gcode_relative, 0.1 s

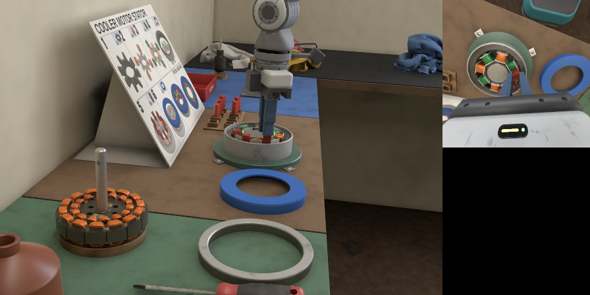R 501 -219 74, 0 0 -100, -27 96 0, 14. Camera 581 747 382, 1 -94 -34, -100 -2 5

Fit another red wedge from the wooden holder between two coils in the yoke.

G91 G1 X0.3 Y0.5 Z-3.3 A-0.2 B0.5 C0.0 S29.3
